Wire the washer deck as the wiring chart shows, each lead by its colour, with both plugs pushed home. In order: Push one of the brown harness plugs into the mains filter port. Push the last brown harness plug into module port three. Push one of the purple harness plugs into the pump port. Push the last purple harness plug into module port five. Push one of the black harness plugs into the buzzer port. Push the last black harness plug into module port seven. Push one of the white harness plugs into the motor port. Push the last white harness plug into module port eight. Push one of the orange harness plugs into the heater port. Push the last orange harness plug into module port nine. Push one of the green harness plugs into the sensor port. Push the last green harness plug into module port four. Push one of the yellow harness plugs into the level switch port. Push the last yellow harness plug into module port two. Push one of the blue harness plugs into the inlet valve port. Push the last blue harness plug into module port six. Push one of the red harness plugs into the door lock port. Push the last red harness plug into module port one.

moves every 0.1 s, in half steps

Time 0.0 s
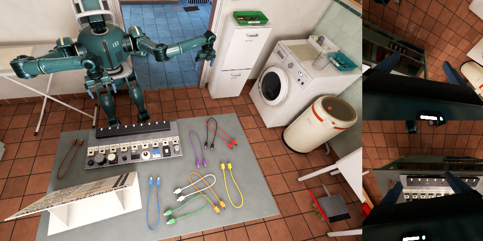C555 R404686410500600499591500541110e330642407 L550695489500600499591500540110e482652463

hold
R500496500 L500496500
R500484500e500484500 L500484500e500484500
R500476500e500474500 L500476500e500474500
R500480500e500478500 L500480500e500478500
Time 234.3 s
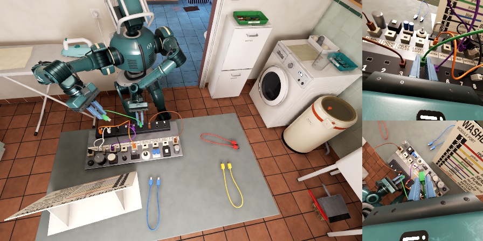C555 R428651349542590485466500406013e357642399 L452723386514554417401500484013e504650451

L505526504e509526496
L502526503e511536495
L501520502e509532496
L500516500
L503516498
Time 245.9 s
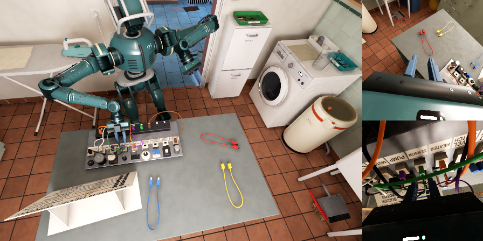C555 R431720354509582443599500516026e353662396 L536670422552570451432500427028e553631509

R501404504e494462509
R500398500
R502396499
R500408500
R500432500
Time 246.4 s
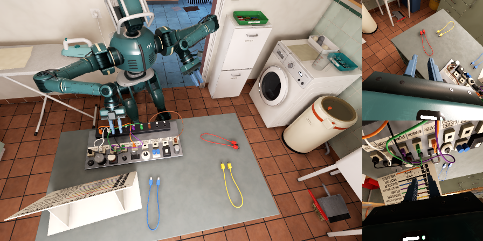C555 R431694355510582444599499516026e352653398 L536670422552570451432500427028e553631509

R499460498
R500484497
hold
hold
R500500500
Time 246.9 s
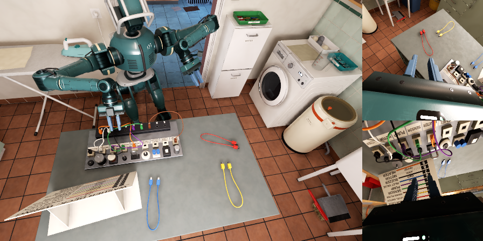C555 R430688355509582444599500516026e352652398 L536670422552570451432500427028e553631509

R497500502503506500514
R490498507509514498500
R481498514516526495500
R472496523526538491500
R470496530531548488500
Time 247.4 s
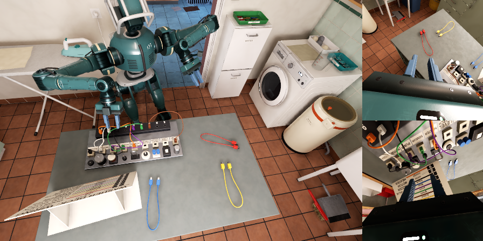C555 R426688359502589455600494492040e352651398 L536670422552570451432500427028e553631509

R474498532531552485500
R480500534530554483500e495496504
R487502537530554483500e495496504
R494504536527554483500e495498504
R503504535526554481500
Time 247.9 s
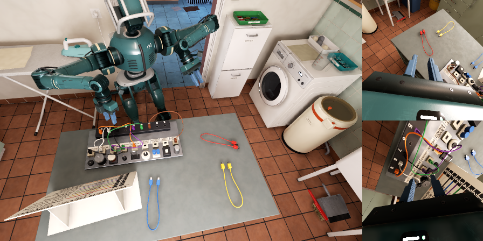C555 R422688368501598478584487447040e351650399 L536670422552570451432500427028e553630509

R510504535525556479500
R516502533525556479500
R523500528522554479500
R529496523521554477500
R533492518519556476500
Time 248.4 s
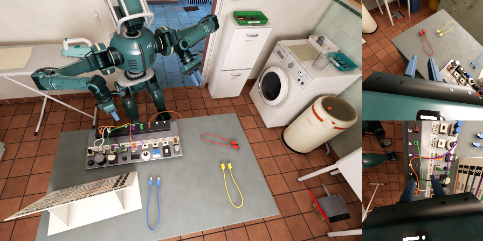C555 R428688376517599497539490409040e350652399 L536670422552570451432500427028e553630509

R535486511518556474500
R538482504516554471500e490498507
R542476499513552471500
R538476494509546476500
R528482494507534482500
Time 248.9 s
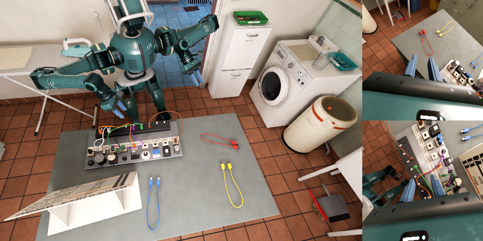C555 R438683376539592495492498400040e348652400 L536670422552570451432500427028e553630509

R516490495505520489500
hold
R502498499500502497500
hold
hold
B500501500
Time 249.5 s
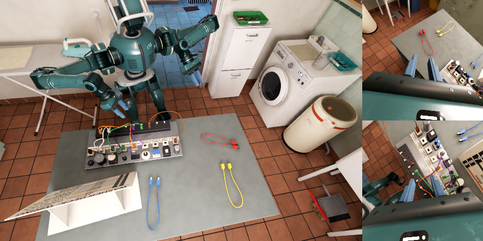C555 R440682376542590494486500401040e348652400 L536670422552570451432500427028e553630509

B500502499
B500504497
B500506496
B500508494
B500509493
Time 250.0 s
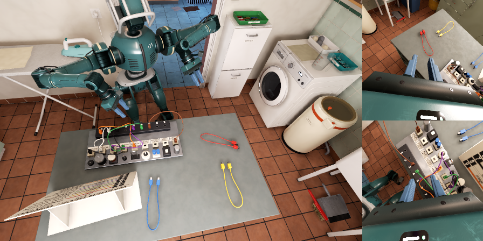C555 R440682377542591494485500401040e349652403 L537670422552570451431500427028e555630509

B500511492
B499513490
B499515489
B499517488
B500519486
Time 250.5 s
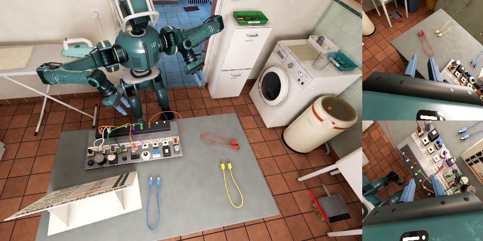C555 R441682381542590492482500402040e351652410 L540670423550570449429500430028e561630509

B499520484
B499522484
B499524483
B500525481
B499527480
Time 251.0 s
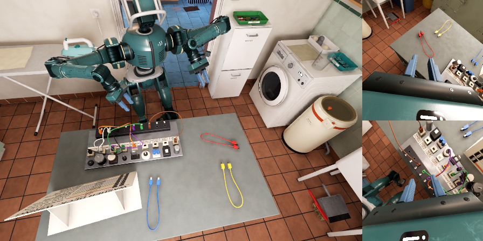C555 R444682387541591490475500403040e355652422 L545670423546570445424500435028e572630507

B499528479
B499529478
B499531477
B499532476
B499533475
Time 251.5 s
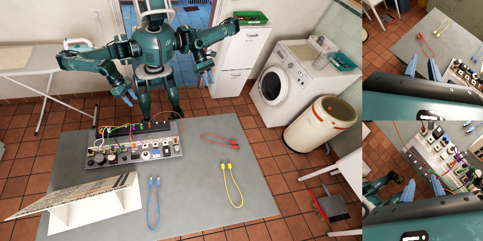C555 R447682395540590487468500405040e362652438 L550670422542570442419500441028e585630504

B499534475
B499536474
B500537473
B500537472
B499538472
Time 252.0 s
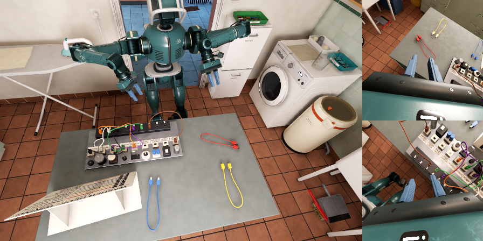C555 R453682405539591482457500409040e373652455 L559670421536570438413500450028e601630499

B499539471
B499540471
B499540470
B499540470
B499540470
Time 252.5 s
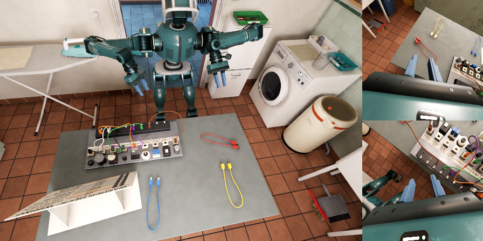C555 R460682413537591478449500414040e386652474 L566670419529570435409500459028e617630492

B499541470
B499541470
B499541469
B499541469
B499541470
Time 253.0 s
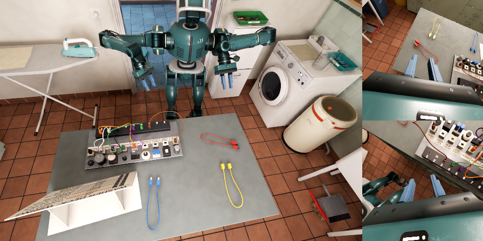C555 R469682424534590474438500421040e401652491 L575670416521570431404500471028e634630482

B499541470
B500540470
B500540470
B499540471
B499539471
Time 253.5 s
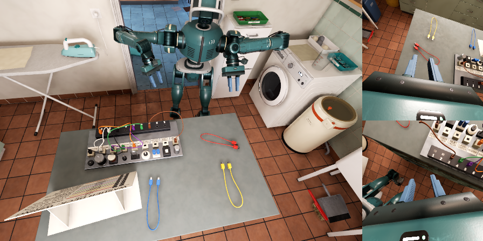C555 R477682430531590471431500428040e419652506 L582670412514570430402500481028e649630471

B499538471
B499537472
B499537473
B499536474
B499535474
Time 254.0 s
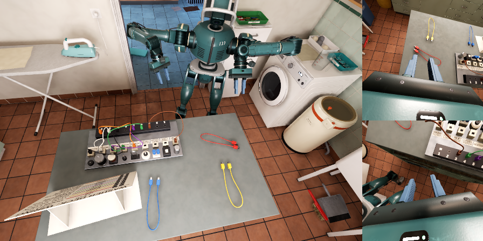C555 R487682438527591467423500437040e436652518 L590670407506570429400500492028e661630459

B499534475
B499533476
B499531477
B499530477
B499529478
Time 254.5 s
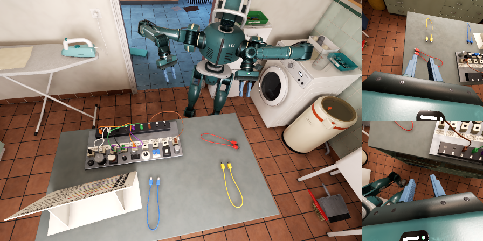C555 R496682442524591465417500444040e452652527 L595670402499570428400500501028e671630448

B499527480
B500526481
B500524482
B499523483
B499521484
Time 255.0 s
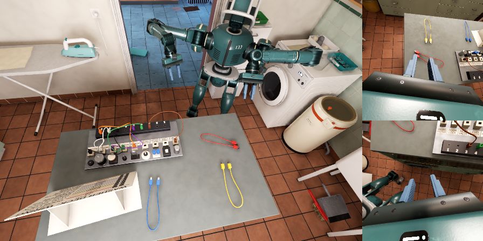C555 R503682445522591463413500450040e465652533 L599670398494570429400500508028e678630439

B499519486
B499517487
B499516488
B500514489
B500512491
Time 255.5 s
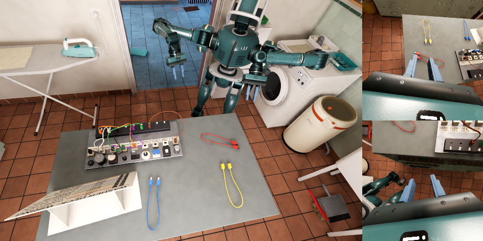C555 R508682447520591462411500454040e474652536 L601670396490570429401500513028e682630432

B500510493
B499509494
B499507495
B500504497
B500502498
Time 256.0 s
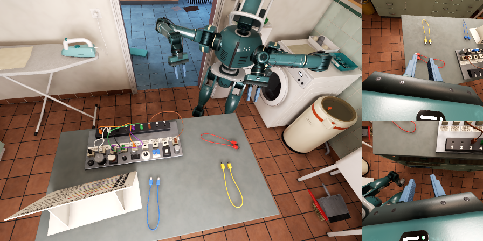C555 R510682448519591462410500456040e479652538 L603670395489570429401500515028e684630429

hold
B500503498
B500506496
B499510494
B498513491
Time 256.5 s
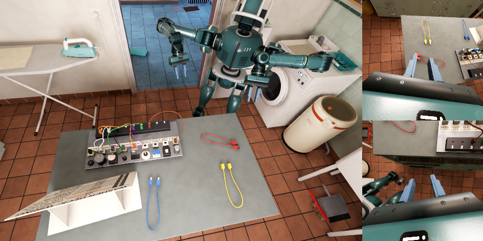C555 R511682448519591462410500457040e481652539 L603670394488570429401500516028e685630428

B498516489
B498519486
B498522484
B498525482
B497527481
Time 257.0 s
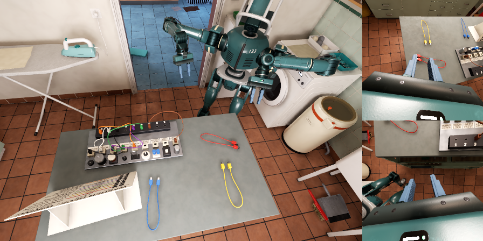C555 R517682451516590461408500462040e492652542 L606670391484570430402500522028e690630420

B497530479
B497532478
B497534476
B496535475
B496537474
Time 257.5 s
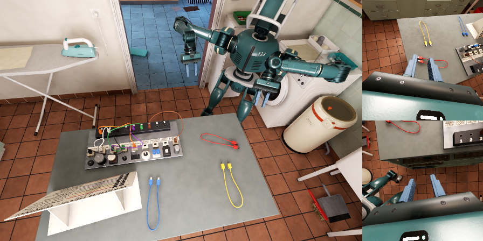C555 R528682453513591460405500470040e511652547 L611670386478570432405500530028e697630408

B496538473
B497539472
B497539472
B496539472
B496539473
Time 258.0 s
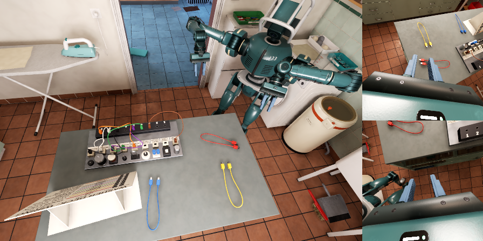C555 R539682455509591458402500479040e533652550 L616670380472570434408500539028e704630393

B496539473
B496538473
B496537473
B497536475
B497535476
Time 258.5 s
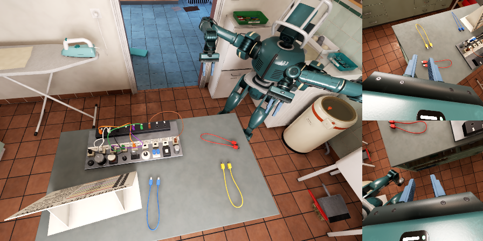C555 R553682456504590458400500490040e555652551 L621670373465570438413500549028e710630377

B497533477
B497530478
B497528480
B497525482
B498523484
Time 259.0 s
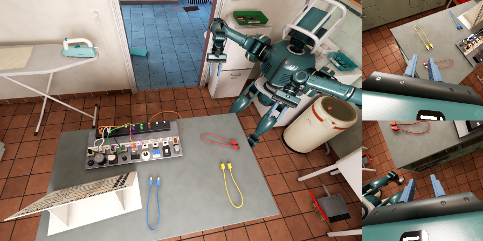C555 R562682455501591457400500497040e573652550 L624670368461570440416500555028e713630365

B498520486
B498517488
B498513490
B499510493
B499507495
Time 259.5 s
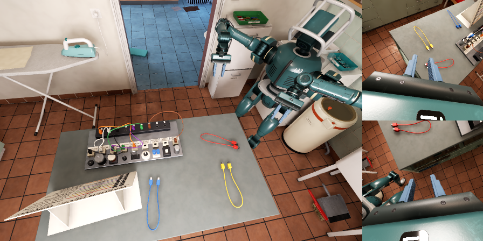C555 R568682455499591458400500502040e582652549 L626670365458570442419500559028e714630358

hold
B501502498
B502504497
B504509493
B505513490
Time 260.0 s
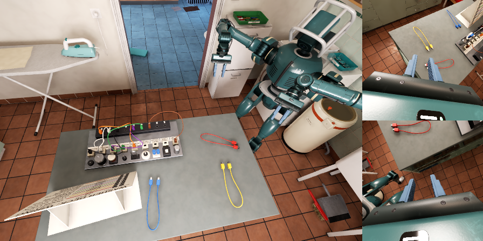C555 R569682454499590457400500504040e584652548 L625670363457570443420500560028e714630355

B507517486
B509521483
B511525480
B512528478
B513530476
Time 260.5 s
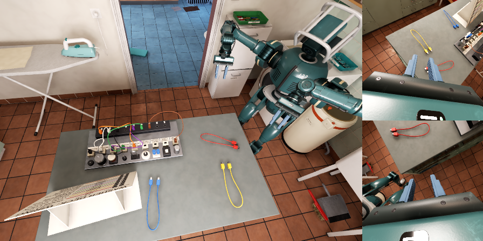C555 R571682450496591458401500510040e592652543 L621670355453570446424500565028e709630342

B514532474
B515534472
B516536471
B516537470
B516538469
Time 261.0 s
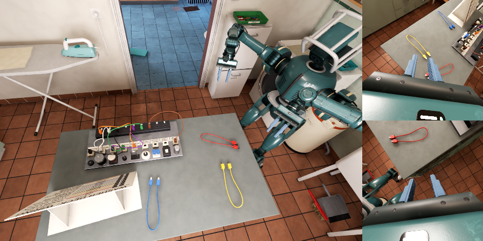C555 R574682443491591458402500521040e605652533 L614670344448570451431500573028e699630321

B517538469
B517538469
B516536470
B515535472
B515533473
